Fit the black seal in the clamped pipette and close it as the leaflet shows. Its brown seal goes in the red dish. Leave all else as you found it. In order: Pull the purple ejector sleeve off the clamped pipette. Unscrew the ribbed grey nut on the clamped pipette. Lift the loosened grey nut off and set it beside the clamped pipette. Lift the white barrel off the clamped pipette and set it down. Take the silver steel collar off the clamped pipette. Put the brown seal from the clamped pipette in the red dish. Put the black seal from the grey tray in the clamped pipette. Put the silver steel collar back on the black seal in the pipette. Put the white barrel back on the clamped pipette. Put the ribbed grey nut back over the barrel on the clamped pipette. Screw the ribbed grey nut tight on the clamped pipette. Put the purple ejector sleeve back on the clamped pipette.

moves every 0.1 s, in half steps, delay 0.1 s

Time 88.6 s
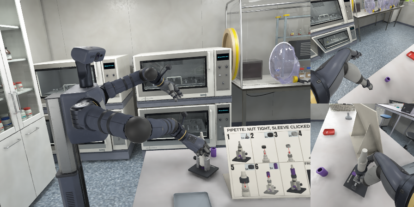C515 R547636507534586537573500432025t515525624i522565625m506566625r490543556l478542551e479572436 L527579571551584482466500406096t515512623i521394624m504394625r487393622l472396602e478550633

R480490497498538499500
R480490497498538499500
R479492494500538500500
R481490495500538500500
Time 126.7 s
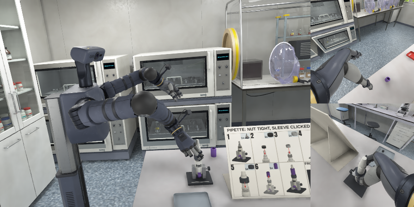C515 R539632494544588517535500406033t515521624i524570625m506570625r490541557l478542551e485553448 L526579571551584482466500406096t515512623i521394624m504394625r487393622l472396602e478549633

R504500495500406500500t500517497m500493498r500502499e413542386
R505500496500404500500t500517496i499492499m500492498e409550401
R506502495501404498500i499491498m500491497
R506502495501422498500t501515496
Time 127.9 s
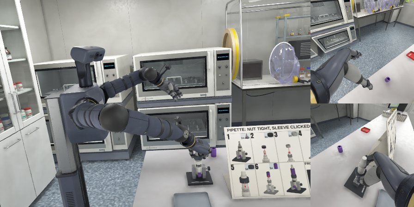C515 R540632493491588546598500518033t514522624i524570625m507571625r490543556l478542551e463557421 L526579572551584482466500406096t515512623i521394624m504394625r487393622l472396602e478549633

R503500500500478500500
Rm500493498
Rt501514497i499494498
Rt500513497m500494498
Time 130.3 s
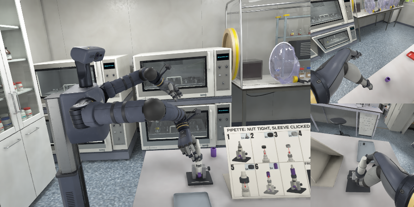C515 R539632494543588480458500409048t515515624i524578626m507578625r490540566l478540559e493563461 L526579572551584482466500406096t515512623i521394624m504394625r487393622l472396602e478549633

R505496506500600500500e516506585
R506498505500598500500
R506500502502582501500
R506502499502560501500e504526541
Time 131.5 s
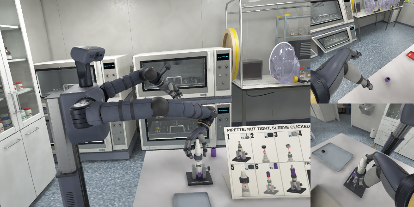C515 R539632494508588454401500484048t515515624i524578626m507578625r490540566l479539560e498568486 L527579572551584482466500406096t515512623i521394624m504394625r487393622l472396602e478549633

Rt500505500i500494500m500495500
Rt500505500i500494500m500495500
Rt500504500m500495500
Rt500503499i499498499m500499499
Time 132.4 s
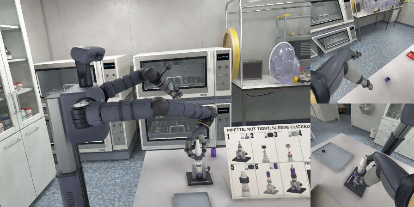C515 R540632494509588454402500481032t515523624i523569625m506570624r490540563l479539557e497567485 L527579572551584482466500406096t515512623i521394624m504394625r487393622l472396602e478549633

R494498498498438499500t501527492i499485496r500500497e495452474
R492498497498418499500t501525493i499486497m500489497r500500497l500500498
R494498495500408500500t501521494i498488497m500491497r500500497l500500498
R495498494500406500500t501518496i498491498m500493498l500500498
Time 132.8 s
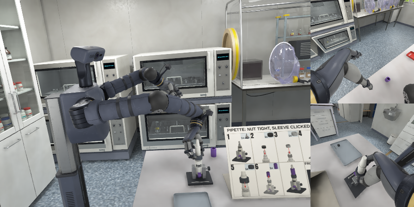C515 R539632494531588464424500435032t515523624i524569625m506570625r490540560l479540554e496555477 L526579572551584482466500406096t515512623i521394624m504394625r487393622l472396602e478549633

R496498492500406500500t501514497i499492498m500494499r500501497l500501498
R496500492499408502500t501512498i499493499m500495499e476470426
R499500492499408502500t501511498i500494499m500496499l500501499e471498405
R500500493500406500500t500510498i499495499r499501499l500501499e461522383
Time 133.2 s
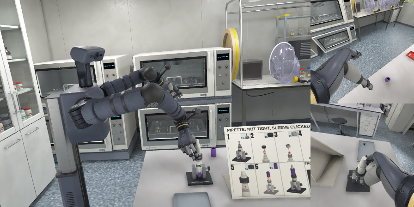C515 R539632494546588489477500403033t515522624i524569625m506570625r490541557l479540552e492549466 L526579572551584482466500406096t515512623i521394624m504394625r487393622l472396602e478549633

R503500492500406500500t500509498m500497499e448538373
R503500492500406500500t500508498r499502499e435528380
R505500494501406498500t500510498m500496499e421530385
R505500496501406498500t501515497i499493498m500495499e412544391
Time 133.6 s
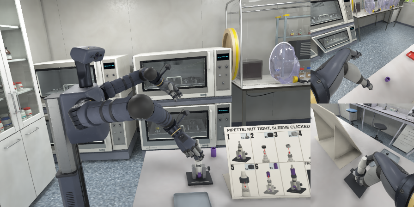C515 R539632493541588522547500412034t515521624i524569626m506570625r490542556l478541551e481554440 L526579571551584482466500406096t515512623i521394624m504394625r487393622l472396602e478549633

R505498496500406500500t501519496i499490498m500492498e413544409
R505500496500406500500
R507500498501426498500t501517496
R506498499501450498500t501515497
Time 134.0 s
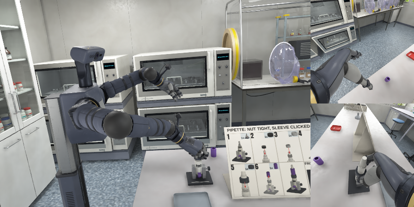C515 R539632493513589545596500471032t515523624i524570626m506571625r490543556l478541551e462561420 L526579571551584482466500406096t515512623i521394624m504394625r487393622l472396602e478549633

R504498501500464500500t500512497i499492498m500493498
R503498500502466501500t500511498i499493498m500494498
R503500500502466501500t501510498i499494498m500496499
R503500500500468500500e508488509
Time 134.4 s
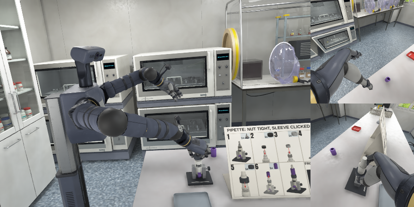C515 R540632494501588547600500497033t514522624i524569626m507571625r490543556l478541551e461558420 L527579572551584482466500406096t515512623i521394624m504394625r487393622l472396602e478549633

R504498501498468499500t502511498m500494499
R504498501498468499500t502514497i499492498m499493498e500538493
R503498500501472498500t502515497
R501498498
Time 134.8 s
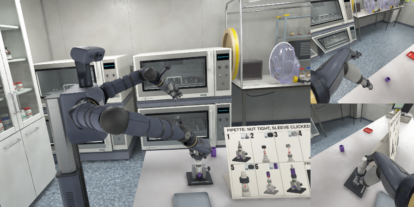C515 R540631494490589545598500521033t514522624i524569625m506570625r490543556l478541551e462559421 L526579572551584482466500406096t515512623i521394624m504394625r487393622l472396602e478549633

R500496500m500494498e497510498
R499494502e494508495
Re497506498
R500498500
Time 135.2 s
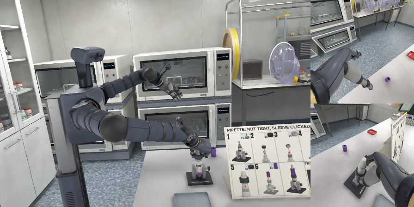C515 R540631494488588545596500527033t515522624i524569625m506570625r490543556l478541551e462563420 L526579572551584482466500406096t515512623i521394624m504394625r487393622l472396602e477549633

R500498500
hold
hold
R499492502
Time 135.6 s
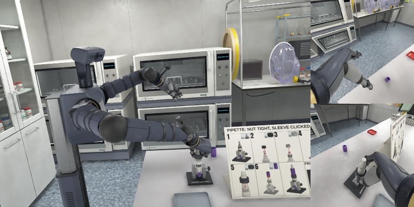C515 R540630493488588545596500527033t515522624i524569625m506570625r490543556l478541551e462563420 L526579572551584482466500406096t515512623i521394624m504394625r487393622l472396602e477549633

R500484500
R498474499
R498466499
R500462500
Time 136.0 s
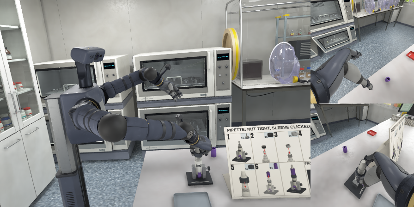C515 R540626493488588545596500527033t515522624i524569625m506570625r490543556l478541551e460562419 L527579572551584482466500406096t515512623i521394624m504394625r487393622l472396602e478549633

R499464502
R497464500499514502500
R498466499499528502500
R496474499500538500500e484488491
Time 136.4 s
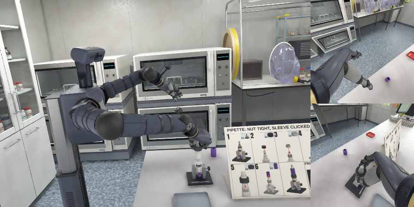C515 R540618493490588546598500520033t515522624i524569625m506570625r490543556l478541551e458558418 L527579572551584482466500406096t515512623i521394624m504394625r487393622l472396602e478549633

R494482501500546500500e487504490
R494486501500552500500
R496484502500560500500
R498480503500568500500
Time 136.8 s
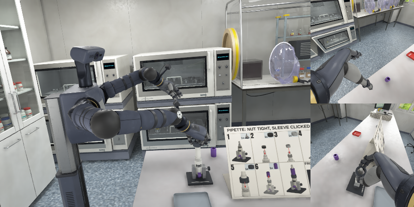C515 R539615493505588546599500490033t515522624i524569625m506570625r490543556l478541551e456558417 L526579572551584482466500406096t515512623i521394624m504394625r487393622l472396602e478549633

R498480503500576500500
R495478504500584500500
R495478506500590500500e574460568
R497478508500586500500
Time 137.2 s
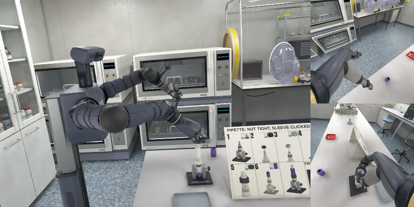C515 R539609493533588535572500431033t515522624i524569625m506570625r490543556l478541551e469553427 L526579571551584482466500406096t515512623i521394624m504394625r487393622l472396602e478549633

R497478508499576502500
R496486505499556502500
R498492503499534502500
R497498500499516502500
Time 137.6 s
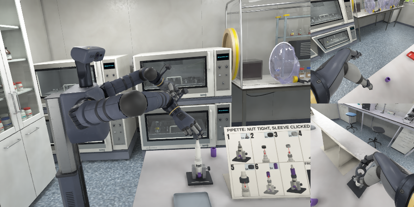C515 R539605494545588516534500406033t515522624i524569625m506570625r490543556l478541551e478549438 L527579572551584482466500406096t515512623i521394624m504394625r487393622l472396602e478549633

hold
hold
R500500500
R492498507
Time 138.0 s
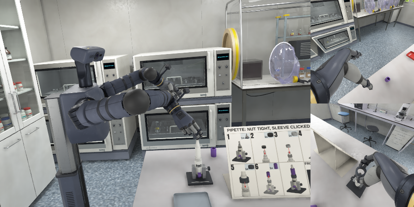C515 R539605494546588513527500404033t515522624i524569625m506570625r490543556l478541551e480549441 L526579571551584482466500406096t515512623i521394624m504394625r487393622l472396602e478549633

R471498518
R447496533500502503500
R429496547500504503500e511464538
R419502557501504506500e511438558
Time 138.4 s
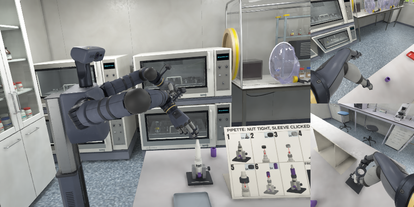C515 R531605499545588513526501403033t515522624i524569625m506570625r490543556l478541551e481545445 L527579571551584482466500406096t515512623i521394624m504394625r487393622l472396602e478549633

R419512557498508509500e513434575
R427532550498510509500e520462573
R446562535500506507500e528508559
R466588522501502506500e535540544
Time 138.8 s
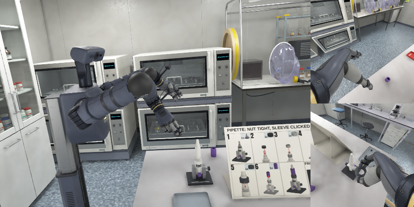C515 R515610510542590510521501402033t515522624i524569625m506570625r490543556l478541551e486538460 L526579572551584482466500406096t515512623i521394624m504394625r487393622l472396602e478549633

R483600510e533552535
R490604503t500515497i499493499
R495602504
R495600504
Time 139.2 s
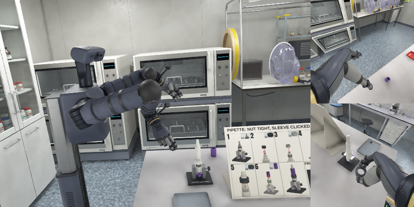C515 R511629512540591510520501402033t515522624i524569625m506570625r490543556l478541551e491547466 L527579571551584482466500406096t515512623i521394624m504394625r487393622l472396602e478549633

R496596502502502501500t501513497e518578513
R497588500t501512498i499494499e512574514
R498576499500500500500t501511498m500494498
R497556500i499495499m500495498
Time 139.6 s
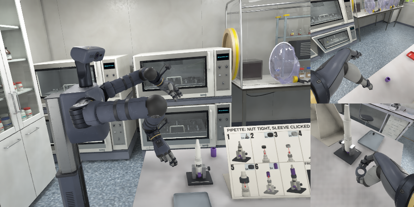C515 R510650513540591509519502402033t514522624i524569626m506571625r490543556l478541551e495563470 L526579572551584482466500406096t515512623i521394624m504394625r487393622l472396602e478549633

R497536500t502510498
R497520500
R500508500
Rt501512498
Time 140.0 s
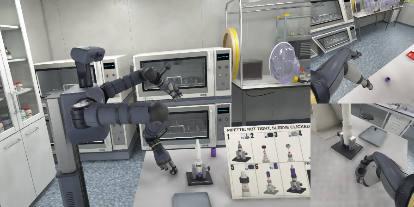C515 R510660513540591509519502402033t514521624i524569626m506570625r490543556l478541551e496570472 L526579572551584482466500406096t515512623i521394624m504394625r487393622l472396602e478549633

Rt501513497i499494498m500494498
Rt501514497
Rt500508498i500496499m500496499
Rt500501500i500499500m500499500
Rt500499500i500501500m500501500
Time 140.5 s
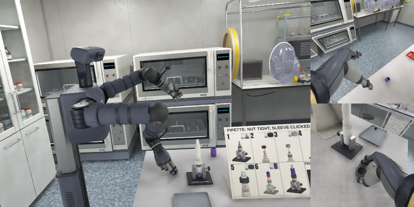C515 R510660513540591510519502402033t514521624i524569625m506570625r490543556l478541551e496570472 L526579572551584482466500406096t515512623i521394624m504394625r487393622l472396602e478549633

Rt500498500i500503500m500503500
Rt500497500i500504500m500504500
Rt500494500i500508500m500506500r500499501l500499501
Rt501492500i500510500m500508500r500499502l501498503
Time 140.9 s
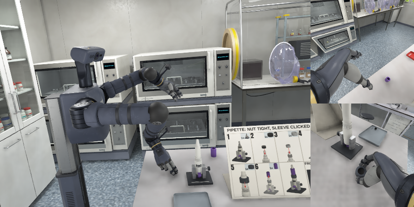C515 R510660513540591510519502402039t514519624i524572625m506573625r490543556l478541551e496570472 L526579572551584482466500406096t515512623i521394624m504394625r487393622l472396602e478549633

Rt501494500r500498506l501498505
Rr500499504
hold
R491496498m500501500r500499503l500500502
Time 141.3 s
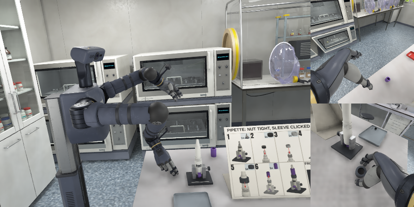C515 R510660513540591510519502402055t515512624i524582625m506581625r490541561l479539556e496570472 L526579572551584482466500406096t515512623i521394624m504394625r487393622l472396602e478549633

R470484493
R462466484r500499503l500500502
R478444473501500496500r500500502l500500502
R505428464500502493500r500500502
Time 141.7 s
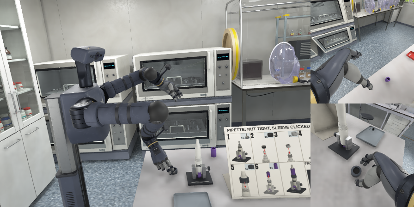C515 R504654510540591510519502402055t515511624i524582625m506582625r490540564l478539558e495566468 L527579572551584482466500406096t515512623i521394624m504394625r487393622l472396602e478549633

R530424460500502493500
R546424459500502493500l501500501
R550422457500502490500e467436445
R550422457500502490500
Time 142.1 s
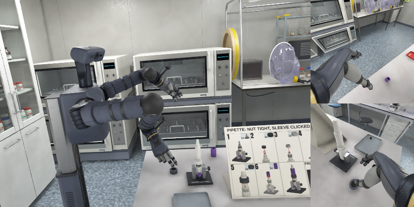C515 R510640503545589510518501402056t515511624i524582625m506582625r490540566l478539559e491556458 L526579572551584482466500406096t515512623i521394624m504394625r487393622l472396602e478549633

R549422459499502492500
R545430464500502493500
R536446472500500493500
R525464481499500494500
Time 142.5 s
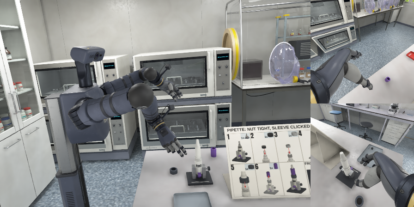C515 R522621493551585510517501401056t515511624i524582625m506582625r490540566l479539560e481544445 L526579572551584482466500406096t515512623i521394624m504394625r487393622l472396602e478549633

R512484491
R503496500
hold
hold
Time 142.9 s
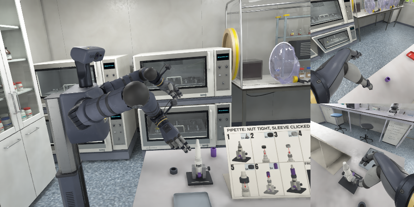C515 R524618491553584509517500402056t515511624i524582625m506582625r490540566l479539560e480543444 L526579572551584482466500406096t515512623i521394624m504394625r487393622l472396602e478549633

Ri500501500
Rt500496501i499506501m499491497
Rt500488501i496514501m499478486
Rt500481500i494516500m500464463
Rt500482498i494517497m501473458
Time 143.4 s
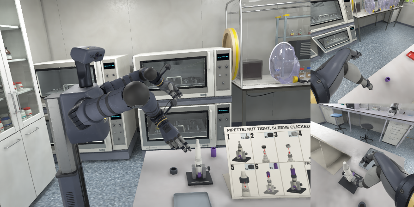C515 R524618491553584509517500401059t515506625i523589627m505571620r490540566l479539560e480543444 L526579572551584482466500406096t515512623i521394624m504394625r487393622l472396602e478549633

Ri495510497m501486470
hold
Rt500498499m500499494
hold
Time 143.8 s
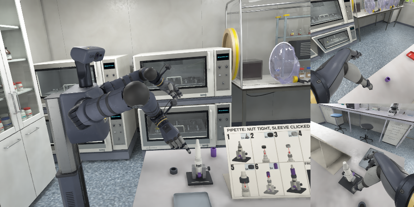C515 R524618491553584509517500401070t515489623i515605624m506543578r490540566l479539560e480543444 L526579572551584482466500406096t515512623i521394624m504394625r487393622l472396602e478549633

hold
R522506504t500509501i500490502m500500499
R544514508t500517502i500482502
R550518510t500516501i500483501
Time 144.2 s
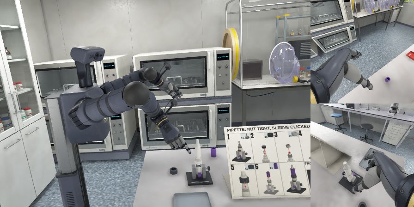C515 R526618491553584509517500401068t515490623i515603624m506543575r490540566l479539560e480543445 L526579572551584482466500406096t515512623i521394624m504394625r487393622l472396602e478549633

R546516509t500513500i500488500
R538512506t500512500i500488500
R529510505t500502500i500497500
R515506504t500511499i500490499m500500498r500501499l500500499
